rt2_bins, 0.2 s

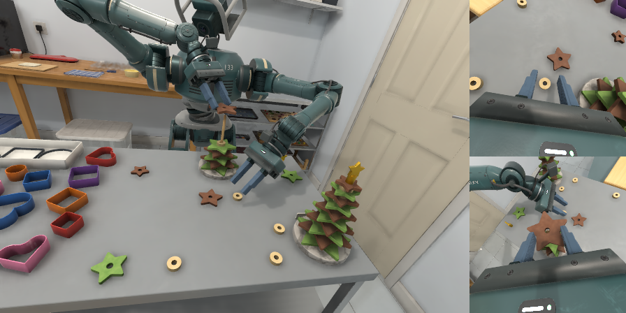R 410 4 1020, 52 49 -70, 69 -73 0, 50. L 568 60 848, 29 -65 -70, -91 -41 0, 40. Base. Camera 1021 -86 1205, -84 22 -50, 17 98 15

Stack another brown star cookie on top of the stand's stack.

0 129 132 123 128 128 128 145 129 129 116 128 128 128 162 128 128 128
